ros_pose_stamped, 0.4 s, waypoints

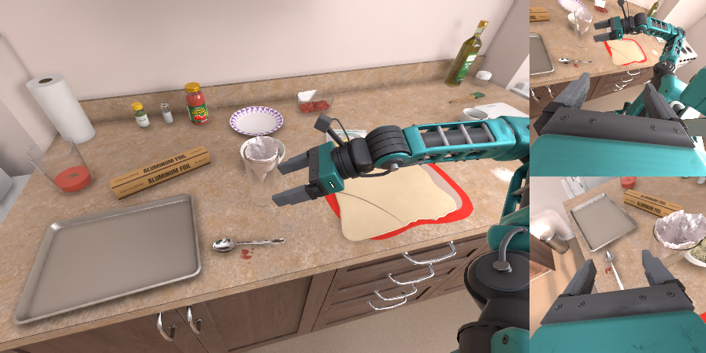R 421 -292 1116, 77 33 -54, 40 -92 1, 82. L 270 52 1277, 6 -89 -46, -94 -20 26, 94. Camera 254 41 1499, 38 -60 -70, -85 -52 -1
right_pose: {position: {x: 0.4207, y: -0.2919, z: 1.1165}, orientation: {x: -0.859, y: -0.179, z: -0.470, w: 0.094}}
right_gripper: {position: 0.0820}
left_pose: {position: {x: 0.2704, y: 0.0525, z: 1.2770}, orientation: {x: 0.705, y: -0.484, z: 0.322, w: 0.407}}
left_gripper: {position: 0.0940}

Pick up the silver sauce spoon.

right_pose: {position: {x: 0.4241, y: -0.2685, z: 1.0228}, orientation: {x: -0.845, y: -0.264, z: -0.444, w: 0.139}}
right_gripper: {position: 0.0485}
left_pose: {position: {x: 0.2708, y: 0.0522, z: 1.2769}, orientation: {x: 0.705, y: -0.483, z: 0.322, w: 0.407}}
